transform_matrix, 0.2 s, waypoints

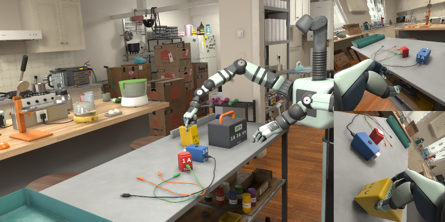R 621 -329 114, 0 -5 -100, 91 42 -2, 37, tips 12 3 105, 13 69 105, 5 38 53, -9 36 47. L 482 123 146, 11 -63 -77, -99 -17 -1, 22, tips 13 -16 104, 13 -63 105, 6 -37 62, -8 -34 55. Base. Camera 1226 1292 573, -27 -94 -20, -95 29 -7
right matrix: -0.416 0.909 0.004 0.621 0.908 0.416 -0.054 -0.329 -0.051 -0.019 -0.999 0.114; gripper: 0.037; thumb: 0.012 0.003 0.105; index: 0.013 0.069 0.105; middle: 0.005 0.038 0.053; ring: -0.009 0.036 0.047
left matrix: 0.123 -0.986 0.111 0.482 -0.755 -0.165 -0.634 0.123 0.644 -0.006 -0.765 0.146; gripper: 0.022; thumb: 0.013 -0.016 0.104; index: 0.013 -0.063 0.105; middle: 0.006 -0.037 0.062; ring: -0.008 -0.034 0.055
base: 0.000 0.000 0.000

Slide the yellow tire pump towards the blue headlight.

right matrix: -0.384 0.923 0.013 0.617 0.922 0.384 -0.056 -0.296 -0.057 -0.009 -0.998 0.116; gripper: 0.022; thumb: 0.012 0.042 0.099; index: 0.018 0.028 0.090
left matrix: 0.122 -0.986 0.111 0.481 -0.755 -0.165 -0.634 0.123 0.644 -0.007 -0.765 0.146
